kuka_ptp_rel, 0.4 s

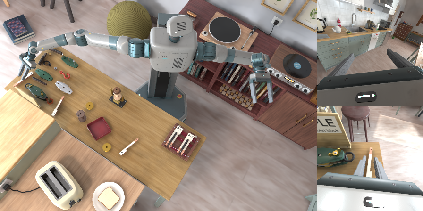R joints 125 121 -109 47 -87 49 -35, 130 -1072 56, 49 -47 -73, -70 -72 0, 30. L joints -19 70 72 141 70 -82 -123, 449 533 451, 94 12 -32, 23 -91 35, 128. Torso joints 740. Base. Camera 1186 -225 1945, -41 8 -91, 0 100 8

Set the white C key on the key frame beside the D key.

R: PTP_REL {A1 3.14, A2 0.03, A3 -3.06, A4 -2.45, A5 0.92, A6 -1.22, A7 -2.63}
